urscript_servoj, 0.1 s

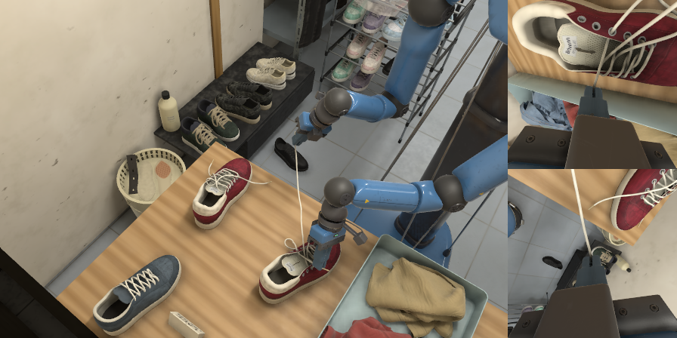R joints 0 -6 133 -22 -110 -72, 409 -295 979, 25 -35 -90, 83 -40 38, 2. L joints -28 24 84 -26 -95 -65, 602 53 936, 38 30 -88, -92 1 -39, 2. Torso joints 720. Base. Camera 1045 342 2039, -35 -47 -81, -82 57 2
servoj([0.0054, -0.1110, 2.3287, -0.3753, -1.9203, -1.2653]) # right
rq_move(248) # right
servoj([-0.4832, 0.4161, 1.4743, -0.4582, -1.6587, -1.1341]) # left
rq_move(249) # left
set_torso([0.720])
set_base([0.000, 0.000, 0.0000])

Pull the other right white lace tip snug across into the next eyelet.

servoj([0.0030, -0.1107, 2.3289, -0.3769, -1.9211, -1.2640]) # right
rq_move(255) # right
servoj([-0.4434, 0.3643, 1.6042, -0.5516, -1.7323, -1.2474]) # left
rq_move(255) # left
